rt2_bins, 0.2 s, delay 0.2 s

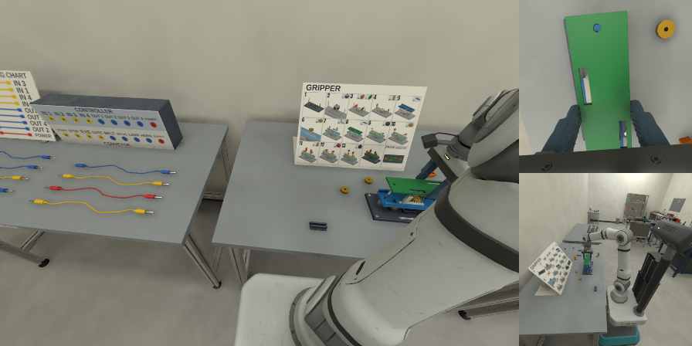R 371 -289 119, 1 1 -100, 100 -2 1, 55. Base. Camera 3 157 524, 68 6 -73, 8 -100 0

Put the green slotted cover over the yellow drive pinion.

0 128 128 128 128 128 128 153 128 128 128
